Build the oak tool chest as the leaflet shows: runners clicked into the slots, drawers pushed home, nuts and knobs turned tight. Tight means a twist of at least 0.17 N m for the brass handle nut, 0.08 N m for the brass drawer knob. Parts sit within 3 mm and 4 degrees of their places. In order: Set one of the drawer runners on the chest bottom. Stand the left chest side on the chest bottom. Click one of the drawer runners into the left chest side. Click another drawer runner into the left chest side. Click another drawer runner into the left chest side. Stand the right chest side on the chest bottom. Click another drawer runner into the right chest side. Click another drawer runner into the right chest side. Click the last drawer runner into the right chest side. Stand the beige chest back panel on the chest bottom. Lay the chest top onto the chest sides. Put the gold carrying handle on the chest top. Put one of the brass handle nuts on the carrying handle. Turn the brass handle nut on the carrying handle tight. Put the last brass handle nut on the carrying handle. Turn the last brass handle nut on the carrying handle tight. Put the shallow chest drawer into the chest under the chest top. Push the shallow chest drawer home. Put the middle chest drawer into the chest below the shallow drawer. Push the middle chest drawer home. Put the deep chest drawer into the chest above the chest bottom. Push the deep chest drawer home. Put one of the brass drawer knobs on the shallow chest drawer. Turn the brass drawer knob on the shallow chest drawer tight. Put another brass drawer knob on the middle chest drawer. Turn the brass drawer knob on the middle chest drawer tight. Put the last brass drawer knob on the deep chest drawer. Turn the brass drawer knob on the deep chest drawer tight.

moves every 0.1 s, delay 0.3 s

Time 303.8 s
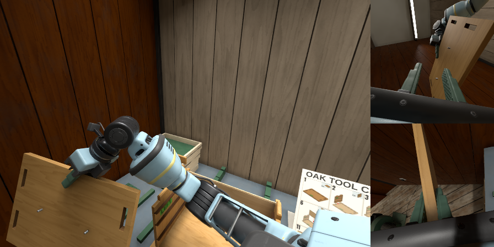C518 R423572328428568490523538590016e517588333 L427626280513415550523552582040e452638191 E458518

R510499484
hold
R501497500498500501500
hold
R501497499497500501500
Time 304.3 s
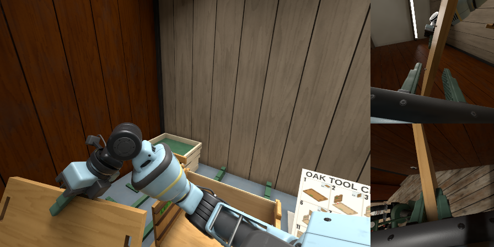C518 R431573312432569477523550583016e517594330 L427626280513415550523552582040e452638191 E458518

R501497500497500501500
R501497500
L501499499
R501496499497500501500
hold
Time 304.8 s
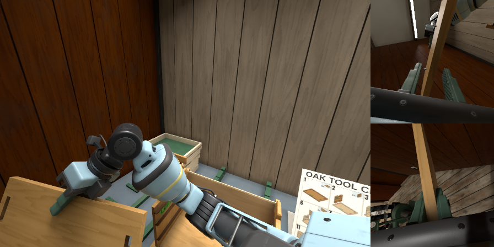C518 R431573312432569476523551583016e517595330 L427626280513415550523552582040e452638191 E458518

R501497499
hold
E508502
E531510
E564521
E596531
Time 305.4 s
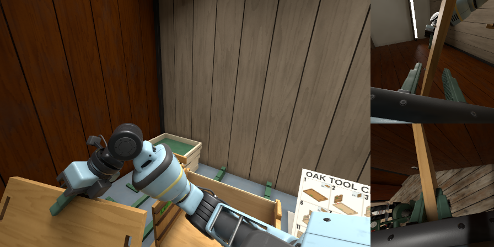C518 R431573312431569476523552582016e518595330 L427625280513415550523552582040e452638191 E458518

E617538
E622539
E608535
E579525
hold
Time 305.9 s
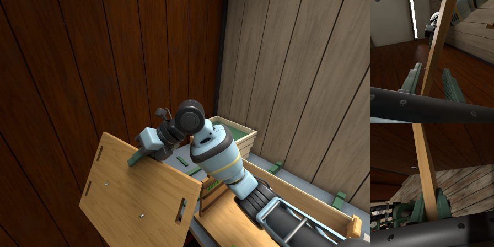C526 R472570334428569506555552566016e558592315 L455622307532415541555552565040e442635215 E482526

hold
hold
hold
hold
hold
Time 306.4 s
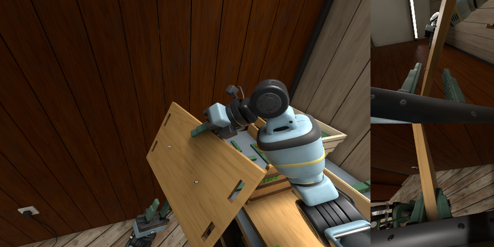C532 R510568339434569530574552544016e585589292 L485620319544415528574552543040e441633237 E502532

hold
L504495503500499501500
L507489507500499502500
L510482508
L512479507
L512478507
L512477507
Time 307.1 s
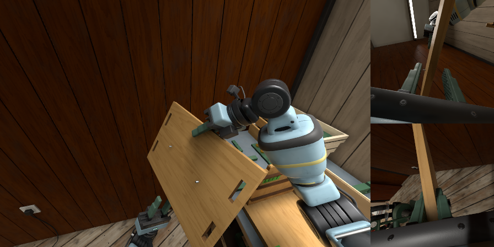C533 R510568339434569530574552543016e585589292 L486618321545415528573553544040e442633238 E502532

L512477507
L511478506
L509482505
L507486504
L504492502
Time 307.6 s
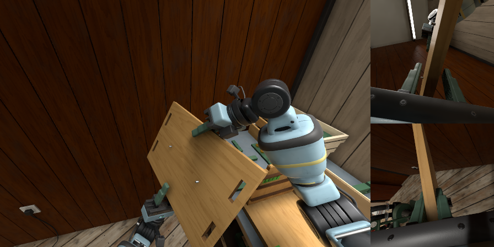C533 R510568339434569530574552543016e585589292 L493606325546415528572553544040e444632239 E502532

hold
hold
hold
L500500499
L500500499500500500460
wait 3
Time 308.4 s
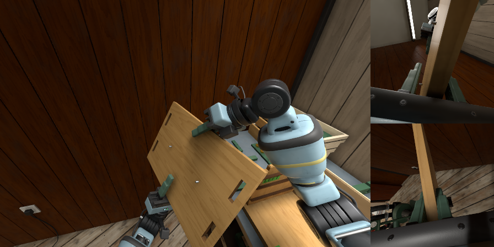C533 R510568339434569530574552543016e585589292 L496600327546415528572553544040e446632240 E502532

hold
hold
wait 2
R500499499500500500527
hold
hold
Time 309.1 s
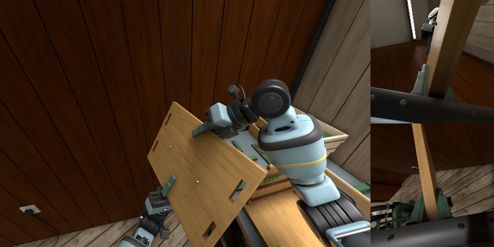C533 R510568339434569530574552543016e585589292 L496600327545415527573553544016e446632240 E502532

hold
hold
hold
hold
hold
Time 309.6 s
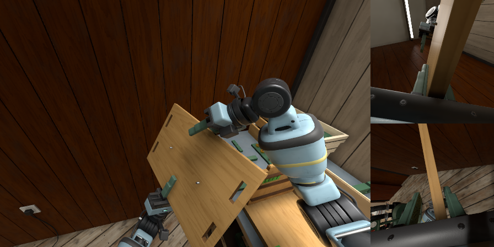C533 R510567339434569530574552544043e585589292 L496601327547417529571555543016e445632239 E502532

hold
hold
R501500499
hold
R501500500
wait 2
E498500
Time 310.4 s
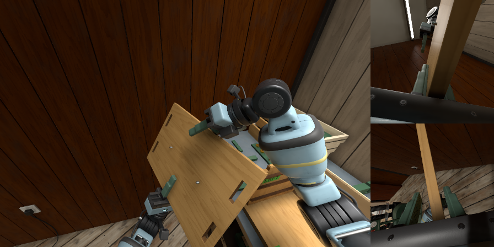C533 R510568339434569530574552544043e585589292 L496601327547416529572555543016e445632240 E502532

E481501
E452503
E418505
E392507
E382507
E391506
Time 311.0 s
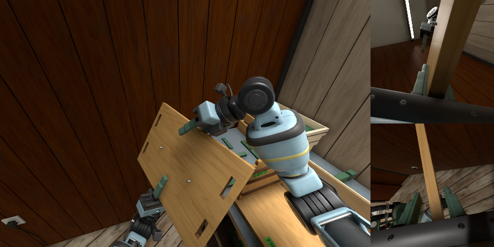C533 R498568340431569522568552551043e577589301 L485601325543416534566555551016e444632233 E495533

E418505
hold
hold
hold
hold
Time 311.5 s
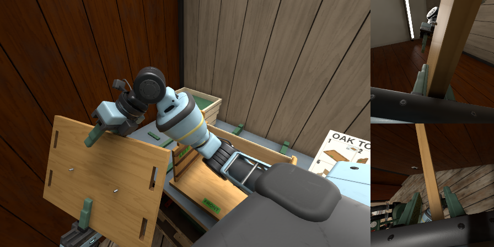C535 R440567321429569483531552580043e528588330 L437600302519416551530555578016e450631202 E464535

hold
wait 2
R509491501 L504495501498502501500
R519482504 L510493504494504502500
R527473507e518480517 L520487506491506504500
R532468509501500501500e528470524 L529485510487507506500
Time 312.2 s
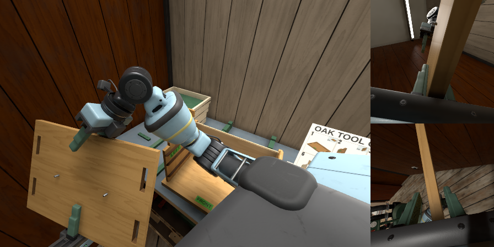C535 R437567318430569480528552581043e524588331 L434600299517417553527555579016e452631200 E461535

R532465514505500504500e532470523 L539485514483507507500
R527470520509501505500e527479515 L545485516481506508500
R519478531512501507500 L547483516482506509500
R512486542514502507500 L547483516484506509500
R508493549514502507500 L548485517484506509500
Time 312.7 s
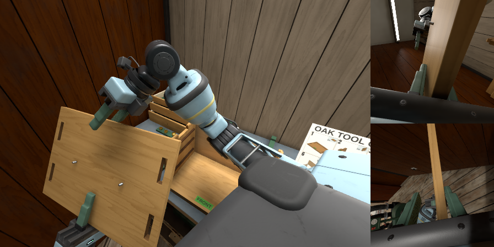C535 R452553325429568484528549583046e535578339 L447591303527427562531568566024e450632195 E461535

R507495547514502507500 L548483517485505509500
R506496537511502505500 L548482517486505508500
R505496526508501504500 L548483517486505507500
R503498517505501502500 L548479513490506506500
L547478512493505505500
